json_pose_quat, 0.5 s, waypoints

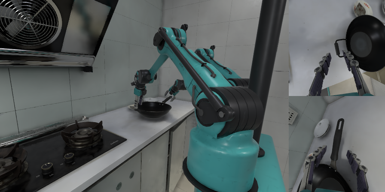R 654 -781 140, 60 -46 -65, -77 -11 -63, 70. L 670 -307 163, 34 -31 -89, 0 -94 33, 42. Camera -8 559 458, 57 -79 -20, -81 -59 2
{"right": {"position": [0.654, -0.781, 0.140], "rotation": [0.066, -0.620, 0.665, -0.410], "gripper": 0.070}, "left": {"position": [0.670, -0.307, 0.163], "rotation": [0.166, 0.971, 0.029, 0.168], "gripper": 0.042}}

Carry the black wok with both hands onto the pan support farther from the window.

{"right": {"position": [0.655, -0.782, 0.142], "rotation": [0.067, -0.623, 0.660, -0.414]}, "left": {"position": [0.670, -0.308, 0.163], "rotation": [0.171, 0.970, 0.028, 0.170]}}
